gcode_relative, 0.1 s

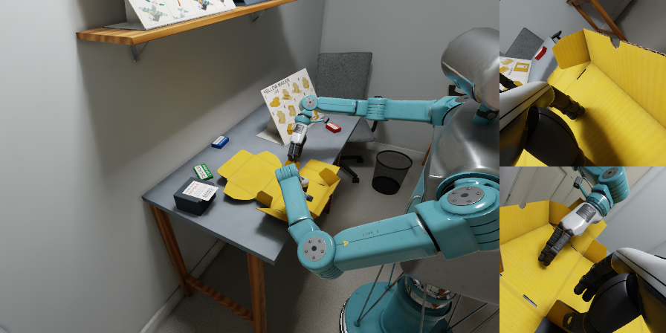R 576 -130 95, 0 9 -100, 1 100 9, 28, tips 15 26 124, 21 69 126, 4 70 125. L 500 22 15, 11 -3 -99, 4 100 -3, 95, tips 14 11 123, 21 -99 126, 4 -101 125. Base. Camera 239 736 734, 44 -67 -60, -85 -52 -5

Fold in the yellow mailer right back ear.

T1 G91 G1 X0.2 Y0.0 Z-3.6 A0.3 B0.0 C0.0 S29.7
T1 M100 (thumb) 0.0 1.1 -0.1
T1 M100 (index) 0.0 -1.2 0.0
T1 M100 (middle) 0.0 -1.3 -0.2
T2 G91 G1 X0.0 Y0.0 Z0.0 A0.0 B0.0 C0.0 S92.0
